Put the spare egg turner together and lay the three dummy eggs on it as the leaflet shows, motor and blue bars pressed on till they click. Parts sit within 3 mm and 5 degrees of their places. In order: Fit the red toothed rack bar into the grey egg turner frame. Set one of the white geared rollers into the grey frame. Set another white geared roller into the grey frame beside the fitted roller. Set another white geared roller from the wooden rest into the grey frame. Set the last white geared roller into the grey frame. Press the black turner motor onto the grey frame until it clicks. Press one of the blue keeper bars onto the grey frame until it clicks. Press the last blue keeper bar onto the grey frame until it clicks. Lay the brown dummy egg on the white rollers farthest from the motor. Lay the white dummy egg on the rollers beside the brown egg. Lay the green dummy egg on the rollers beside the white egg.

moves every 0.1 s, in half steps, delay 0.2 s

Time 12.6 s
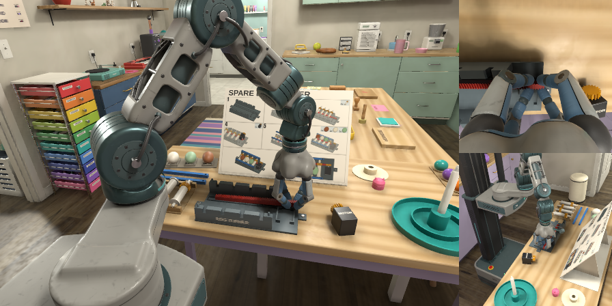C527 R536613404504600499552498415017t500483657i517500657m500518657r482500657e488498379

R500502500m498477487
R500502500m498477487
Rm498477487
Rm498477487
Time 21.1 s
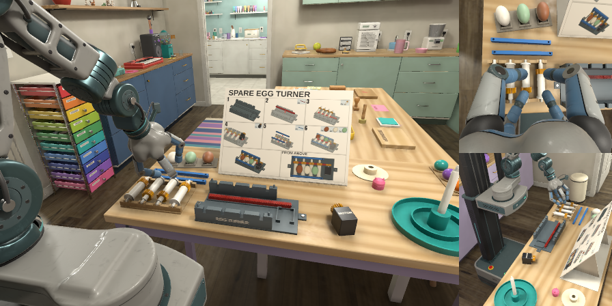C527 R446592419518587547556530423048t500466658i534500658m500533658r466500657e418485340

R418520512499496513500
R447514508500496509500
R476506504
hold
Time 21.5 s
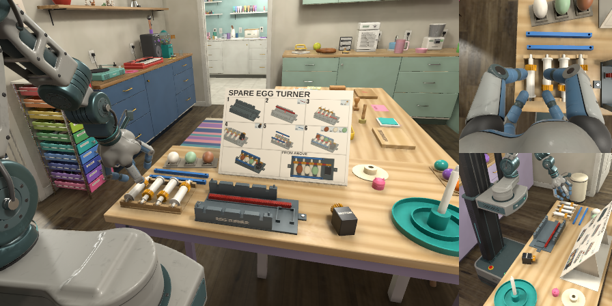C527 R423597423506588548555537425048t500466658i534500658m500533658r466500657e414486343

hold
hold
hold
hold
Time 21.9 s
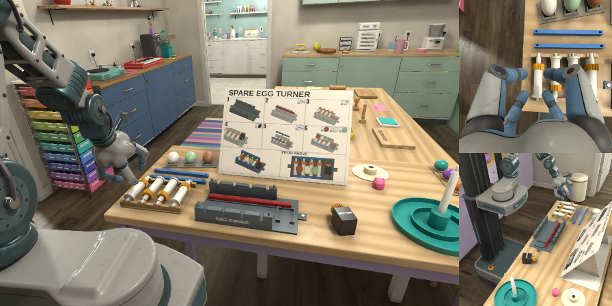C527 R420598423504588548555538426048t500466658i534500658m500533658r466500657e413487344

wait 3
R501500502492500501500
R501500502481500502500
R502506505462500504500
R503512507450502505500
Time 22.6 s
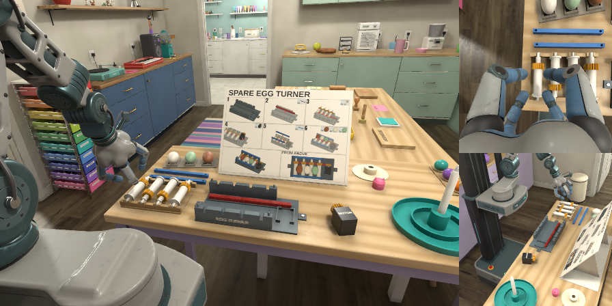C527 R420598423504589544555536424048t500466658i534500658m500533658r466500657e414487345

R504526509443502505500
R503540507445500505500
R502548505466500502500
R501546502487500501500
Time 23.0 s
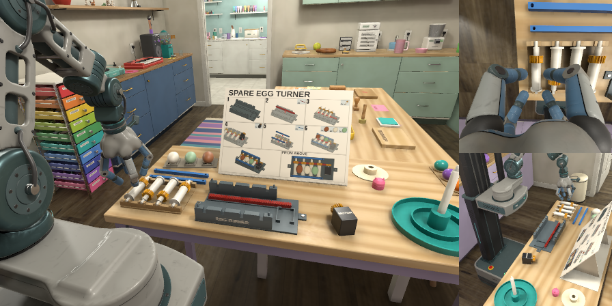C527 R421602424501599510553508416048t500466658i534500658m500533658r466500657e415490359

R499536498
R502526499
R503518501
R502510499
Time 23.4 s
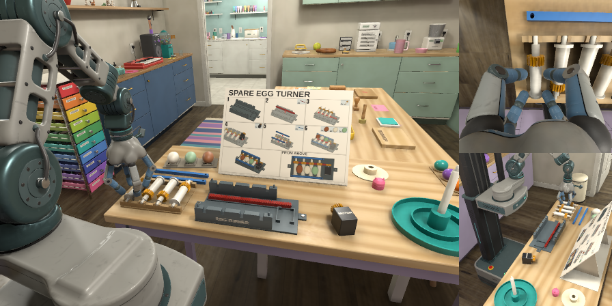C527 R421611424500600500553500415048t500466658i534500658m500533658r466500657e417496372

hold
R500500500
hold
hold
Rt500512500i487500500m500487500r512500500
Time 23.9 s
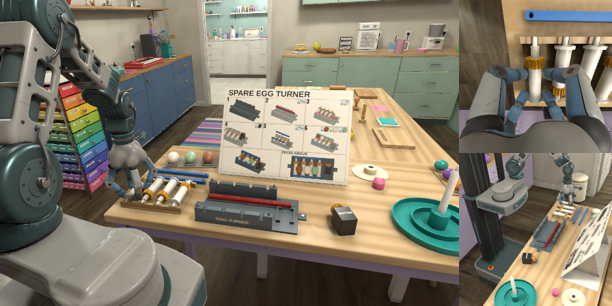C527 R421613424500600500553500415048t500466658i534500658m500533658r466500657e417497373

hold
Rt500513500i487500500m500487500r512500500
Rt500504498i495500497m500494497r504500498
Rt500509494i486500492m500485492r512500493
Rt500514492i478500488m500478487r520500489
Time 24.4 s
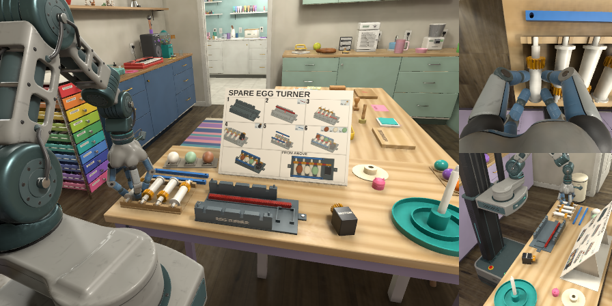C527 R421612424500600500553500415034t500474660i527500660m500527660r473500659e417496373

R500498500t500515492i477500488m500477487r521500489
R500492500m500478489
R500478500i479500489
R500458500t500513494
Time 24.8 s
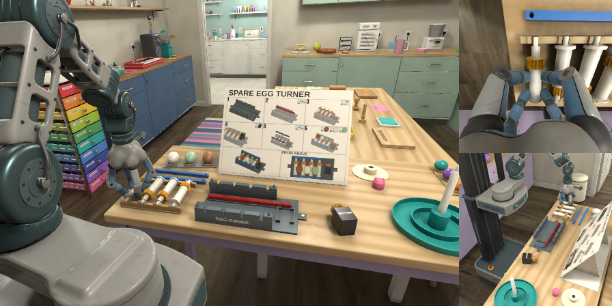C527 R421613424500600500553500415032t500474657i526500658m500525658r474500657e417496373

R513440494502500499500
R538426487506500499500
R569430478518500496500
R593450468535500491500
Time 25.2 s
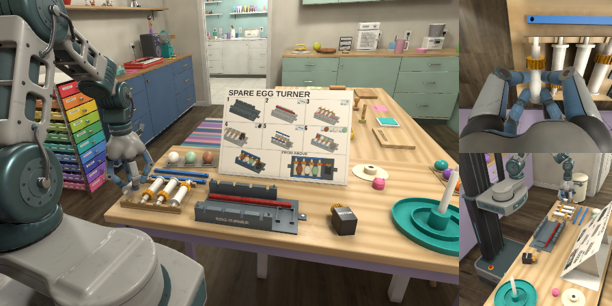C527 R422605424500600501553500415032t500475657i526500657m500525657r474500657e417493368

R608472461543502483500
R617484457541504475500
R623490461522502480500e509496452
R624494463490502491500
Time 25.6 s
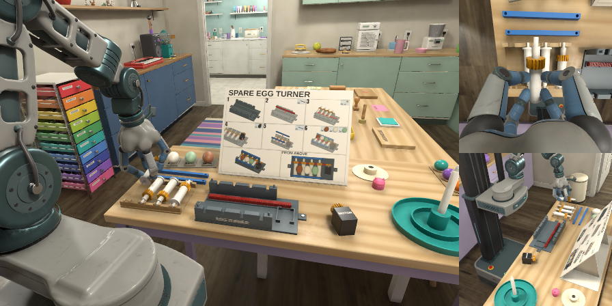C527 R440593418507597523553516417032t500475657i526500657m500525657r474500657e420485349

R617500468466502506500
R604508478452502521500
R582518483457502526500
R563530485473502518500
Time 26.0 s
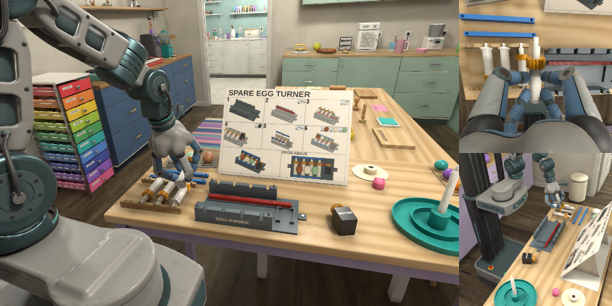C527 R466592410513597521553511416032t500475657i526500657m500525657r474500657e425485348

R541536489488500507500
R516528493
R504516498
hold
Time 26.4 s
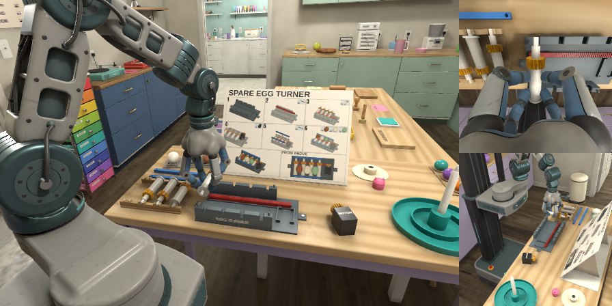C527 R479598406500600500552500415032t500475657i526500657m500525657r474500657e440489363

R500502500
hold
hold
hold
hold
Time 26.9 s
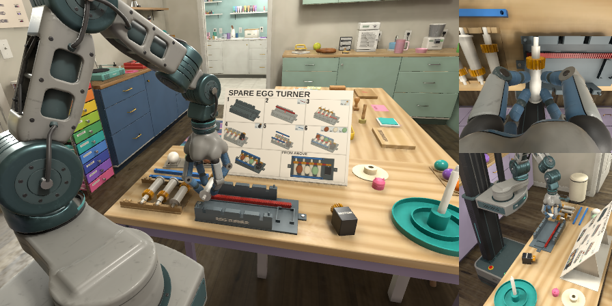C527 R480600406500600500552500415032t500475657i526500657m500525657r474500657e441490364

hold
R499510503
R500518504500498500500
R499520503
R500516500
R498512496
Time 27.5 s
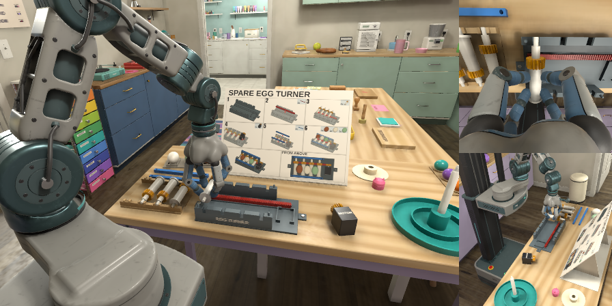C527 R480602406500600500553500415032t500475657i526500657m500525657r474500657e442491365

R500512496
R500514496
R499518498
R500518500
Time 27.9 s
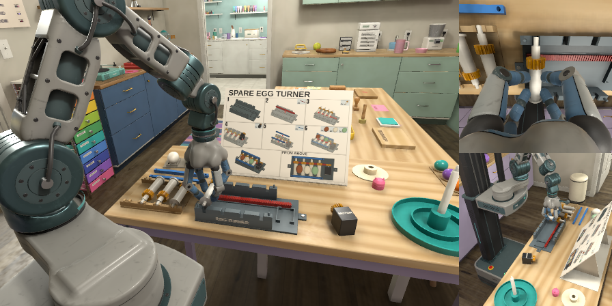C527 R479605406500600500553500415032t500475657i526500657m500525657r474500657e443492366

R500518500
R500512500
R501508502
hold
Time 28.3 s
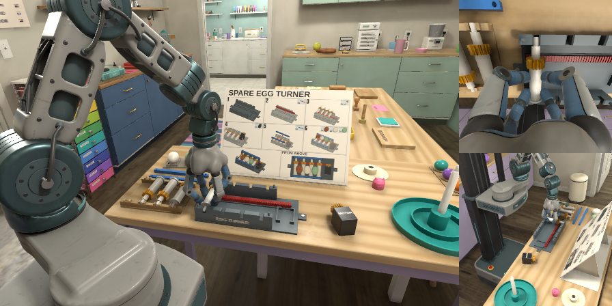C527 R479609405500600500553500415032t500475657i526500657m500525657r474500657e444493368

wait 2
Rt500506497i489500495m500489495r511500495
Rt500501500i500500501m500501500r499500500
Rt500498500i502500500m500502500r498500500
Rt500496500i504500500m500504500r496500500
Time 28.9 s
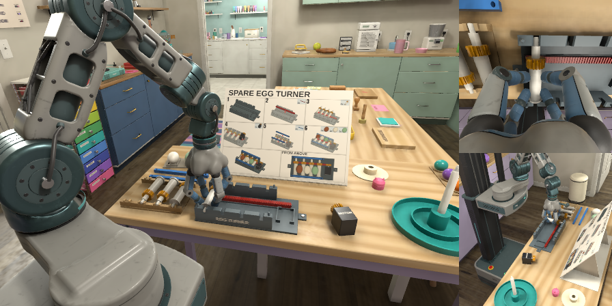C527 R479610406500600500553500415033t500474657i526500657m500525658r473500657e445493368

Rt500494500i506500499m500507500r494500500
Rt500493500i506500499m500507499r494500500
Rt500496500i504500500r497500500
Rt500499500m500501500
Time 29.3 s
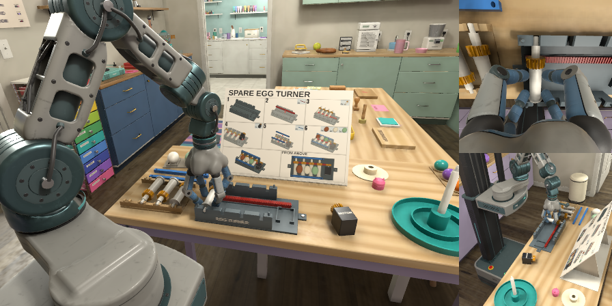C527 R479610406500600500553500415044t500469657i531500657m500531658r468500657e445493368

R500498500
R500492500
R500476500
R500458500
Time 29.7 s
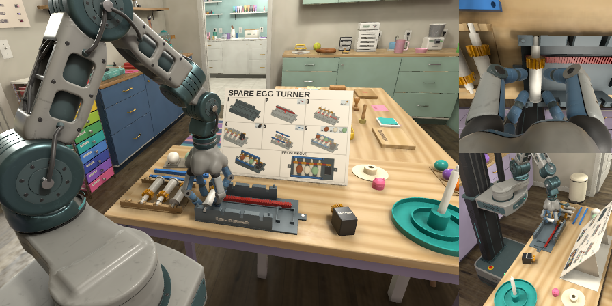C527 R479610406500600500553500415049t500466657i534500657m500534657r466500657e445493368

R486448508509500496500
R462448523523500488500i499500500
R444460531538498477500
R438478534551498471500
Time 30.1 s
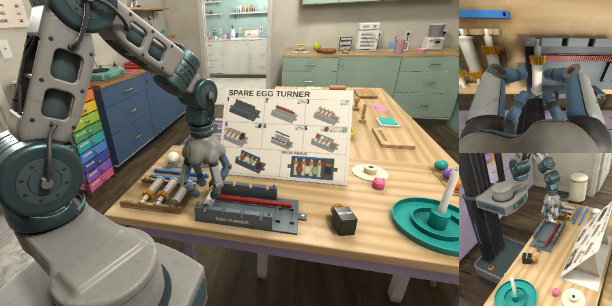C527 R478601407503600505553503415048t500466657i534500657m500534658r466500657e441490364

R439494536557498470500
R437500536558498472500e456502445
R443500534550498480500e473508468
R454500525535498489500e485512487
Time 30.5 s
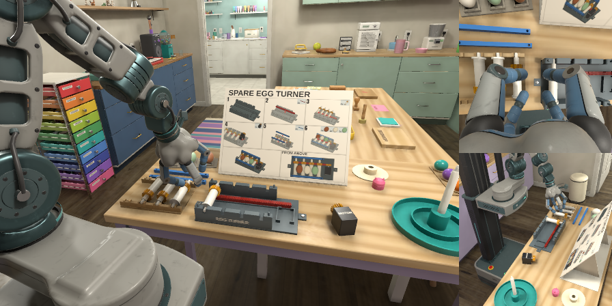C527 R465597416522589540556522420048t500466657i533500657m500534658r466500657e426486349

R473502518517498495500
R488502507
hold
hold
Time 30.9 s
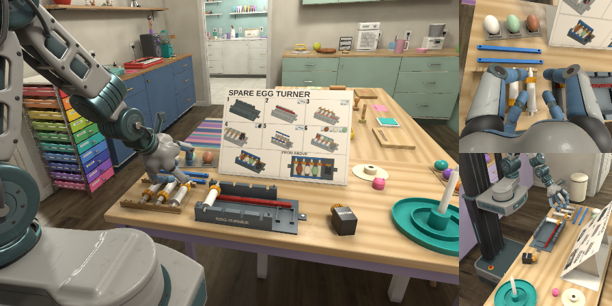C527 R457596421528577558559534427048t500466657i533500657m500533658r466500657e422487345

hold
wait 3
R501502497491500504500
R500504496479500512500
R499508492459500520500
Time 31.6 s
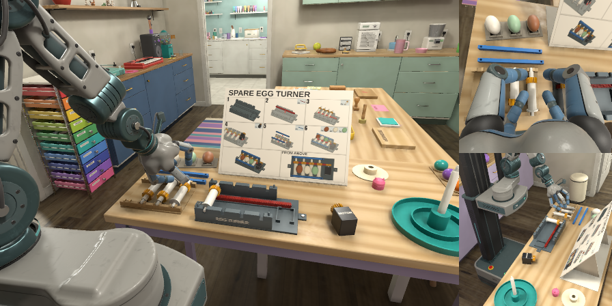C527 R457596421527577557559533427048t500466657i533500657m500533658r466500657e422487345

R499514487442502528500
R501522487431502533500
R501534488433500532500
R503546492453500523500
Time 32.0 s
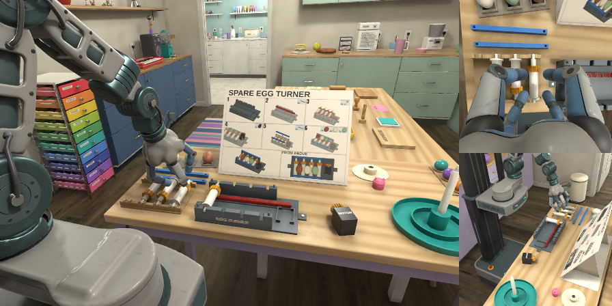C527 R456599418514595529555517418048t500466657i533500657m500533658r466500657e424487350

R500552496477500512500
R499544498492500506500
R500534500
R500520500
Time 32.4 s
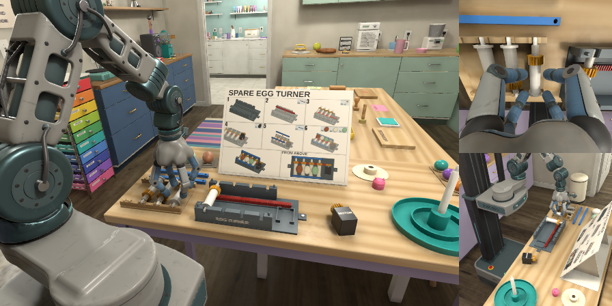C527 R456609416500600500554500416048t500466657i533500657m500533658r466500657e432493368

R499510498
R500504500
Re496506495
hold
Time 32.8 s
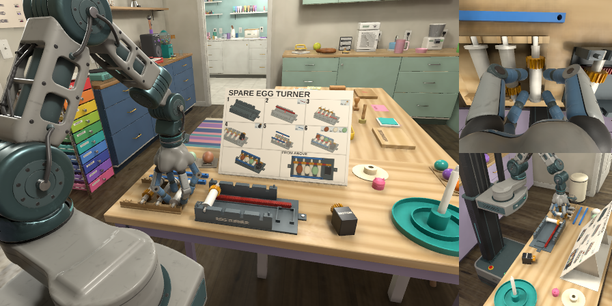C527 R456613416499600500553500416048t500466657i533500657m500533658r466500657e434495372

hold
hold
Rt500511500i488500500m500488500r512500500
hold
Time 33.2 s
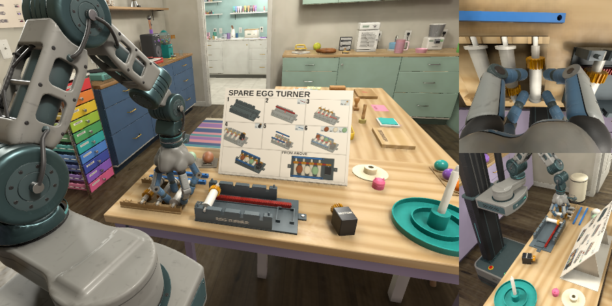C527 R456613416499600500553500415048t500466657i533500657m500533658r466500657e434496371

Rt500511500i488500500m500487500r512500500
Rt500502499i495500498m500496498r504500498
Rt500507496i487500493m500487493r512500494
Rt500512493i479500488m500480488r520500489
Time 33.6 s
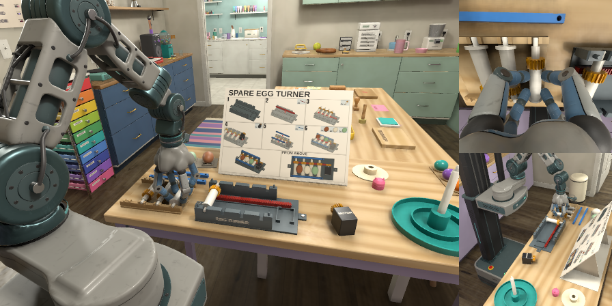C527 R456613416500600500553500415035t500473659i527500659m500527660r473500659e434496371

R500500500t500513493i478500488m500479489r521500489
R500494500
R502482499i480500490
R502468499
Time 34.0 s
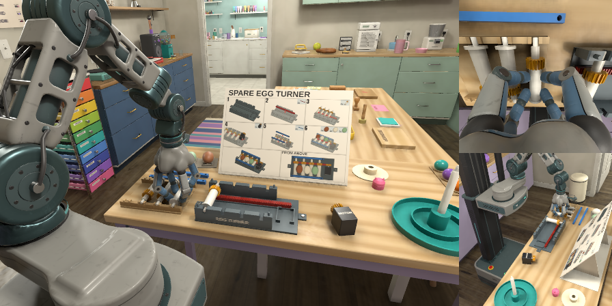C527 R456613416500600500553500415032t500474656i525500657m500525657r474500657e434496371

R505450498
R511432495502500499500
R536430486510502493500
R568444472523502483500
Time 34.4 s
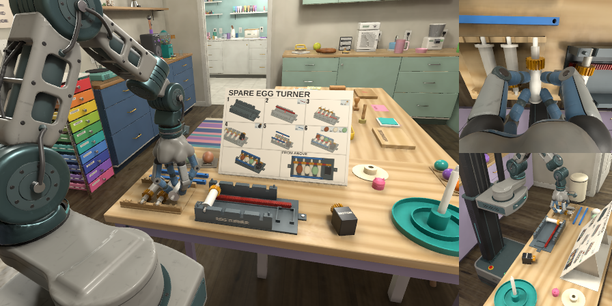C527 R457604416500600500553501416032t500474656i525500657m500525657r474500657e432493368

R595464462522502481500
R607478459511502486500
R605492467493502499500
R593500472479500516500
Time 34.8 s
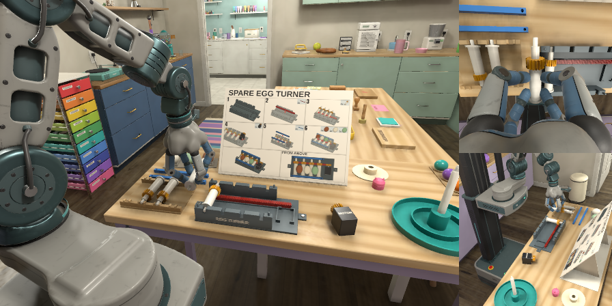C527 R472594410510599514553506415032t500474656i525500657m500525657r474500657e430487355

R572514479477500521500
R548532485484500514500e560528541
R525536491
R507524497
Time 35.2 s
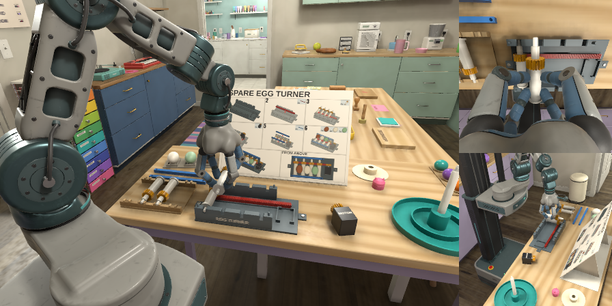C527 R490595404501600502552501415032t500474656i525500657m500525657r474500657e443489362

R502512499
R500506500
hold
hold
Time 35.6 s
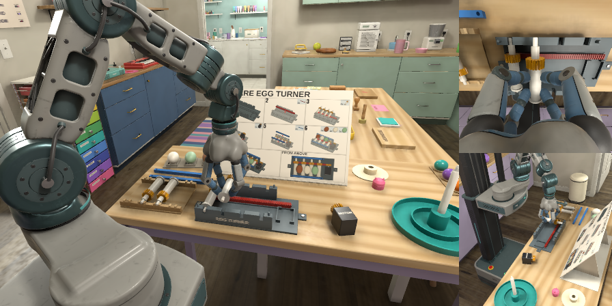C527 R492600403500600500552500415032t500474656i525500657m500525657r474500657e448492365

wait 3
R500508500
R498516501t500511495i480499490m500481491r520499490
R498518501i480499490r520499490
R500516500i480499490r520499490
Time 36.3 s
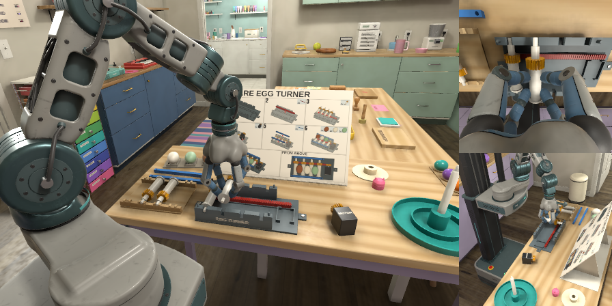C527 R492601403500600500552500415032t500474656i525500657m500525657r474500657e448492366

R498514496502500499500i480499490r520499490
R500512496i480499490r520499490
R498514496i480499490r521499490
R500518500i480499490r521499490
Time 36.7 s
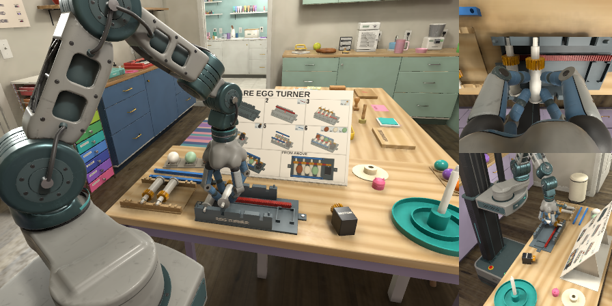C527 R492605403500600501552500415032t500474656i525500657m500525657r474500657e449493367

R501520502i480498490r521498490
R500516500i480498490r521498490
R500512500i480498490r521498490
R500508500i480498490r521498490
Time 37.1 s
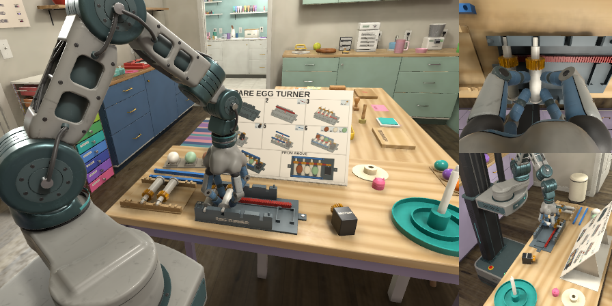C527 R492609403500600501552500415032t500474656i525500657m500525657r474500657e451495368

Ri480498490r521498490
Ri480498490r521498490
Ri480498490r521498490
Ri480498490r521498490
Rt500511496i480498490r521498490
Rt500506498i490499495m500490496r511499495
Rt500500499i500500499m500501500r500500499
Rt500498500i502500500m500502500r498500500
Rt500496500i504500500m500504500r496500500
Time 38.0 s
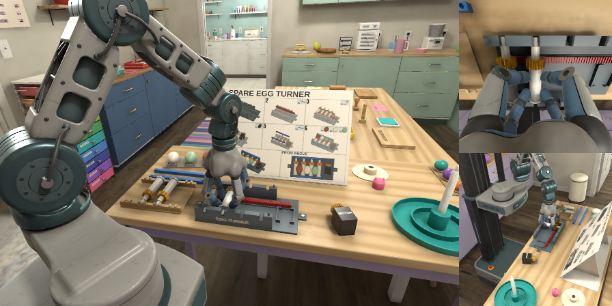C527 R492610403500600501552500415032t500474656i525500657m500525657r474500657e451495368

Rt500496500i504500500m500504500r496500500
hold
Rt500499500i503500500m500503500r497500500
Rt500499501i503500500m500503500
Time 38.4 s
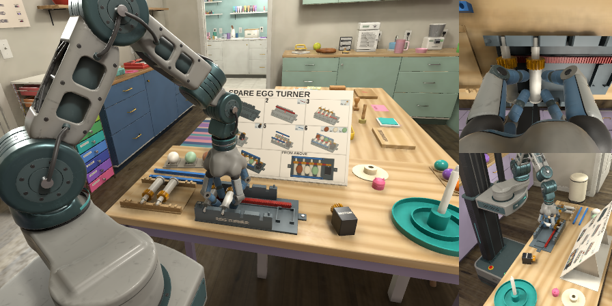C527 R492610403500600501552500415040t500470656i529500657m500529657r470500657e451495368

R500498500t500498501
R500492500
R500474500m500501500
R498452501t500499500
R478444510505500496500
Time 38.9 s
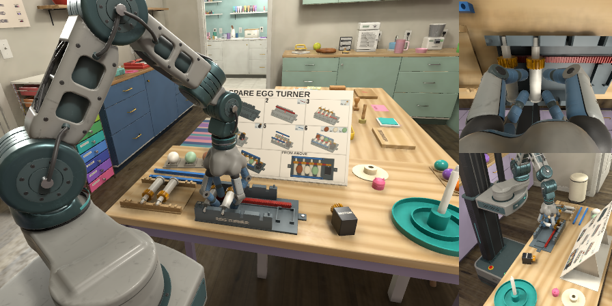C527 R491608403500600501552500415047t500467657i533500657m500533657r467500657e451495368

R446450526515500485500
R418464538527500477500
R408478543538498472500
R404490545548496475500
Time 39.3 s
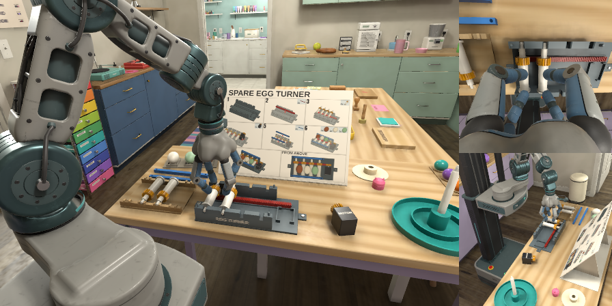C527 R484598407508599508552503415048t500467657i533500657m500533657r467500657e442490362

R397496548554496478500e435494432
R393502550553494485500
R393506550548494494500
R411508546536494502500
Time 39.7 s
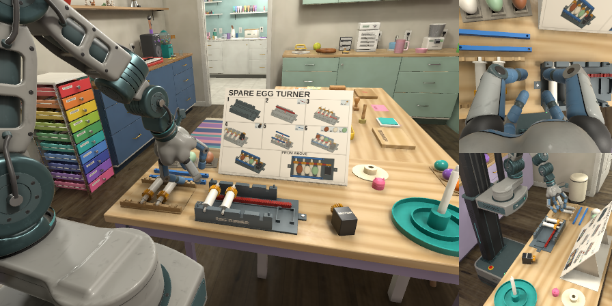C527 R463596418524588542556523421048t500467657i533500657m500533657r467500657e425486348

R436508533519494505500
R464504518509496505500
R486502508
hold
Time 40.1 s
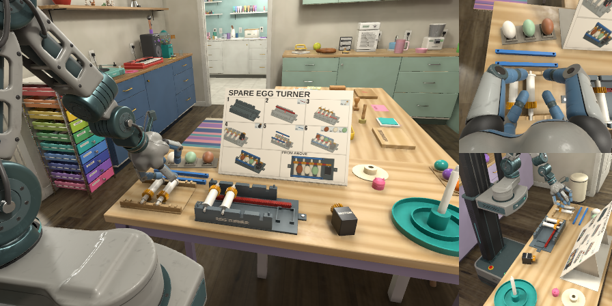C527 R447597426521577560559539429048t500467657i533500657m500533657r467500657e420488347

hold
hold
hold
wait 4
R501500502491500504500
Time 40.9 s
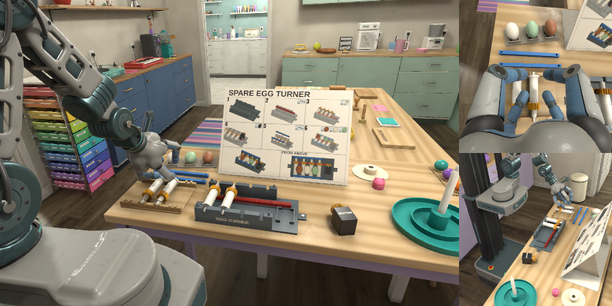C527 R446597427520577561559540430048t500467657i533500657m500533657r467500657e420488347

R502502504477500508500
R503506507458500514500
R503512507441500520500
R506520508432502524500
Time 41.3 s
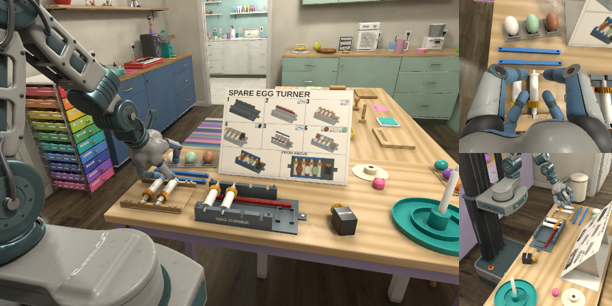C527 R446597427517584552558534426048t500467657i533500657m500533657r467500657e420488348

R506530508432502524500
R503542507449500518500
R502552504472500510500e526538569
R499548498489500505500e512534536
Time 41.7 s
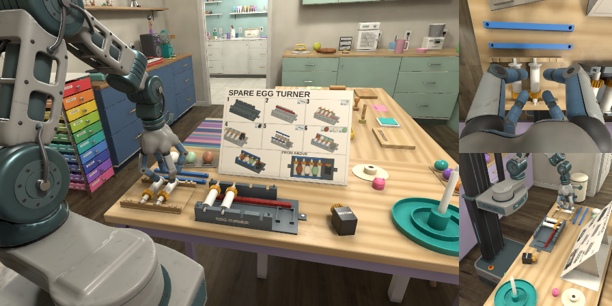C527 R446604428502600505554503416048t500467657i533500657m500533657r467500657e428493371

R499536498e506520519
R500522500
R503512501
hold
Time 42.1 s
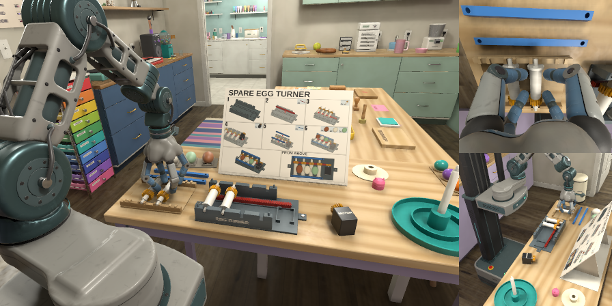C527 R446612428500600500553500416048t500467657i533500657m500533657r467500657e430498376

hold
R500500500
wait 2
Rt500511500i489500500m500488500r511500500
hold
